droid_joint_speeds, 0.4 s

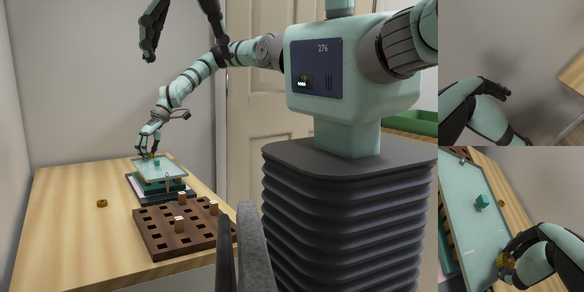R joints 16 91 -37 115 75 -27 17, 423 -369 55, 9 1 -100, 88 47 8, 17, tips 10 26 103, 19 56 105, 3 56 105. L joints 89 83 -55 113 111 -98 82, 498 266 355, 0 0 -100, -100 0 0, 81, tips 13 10 103, 18 -89 104, 3 -90 105. Torso joints 262. Base. Camera 638 671 350, -39 -89 -25, -92 40 -1

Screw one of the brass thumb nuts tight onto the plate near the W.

[-0.18, -0.10, 0.22, 0.12, -0.60, -0.29, 0.90, 0.99, 0.003, 0.006, -0.001, -0.002, -0.001, -0.001, 0.001, -0.007, -0.003, 0.00, 0.00, 0.00, 0.00, 0.00, 0.00, 0.00, 0.00, 0.000, 0.000, 0.000, 0.000, 0.000, 0.000, 0.000, 0.000, 0.000, 0.000, 0.000, 0.000, 0.000]
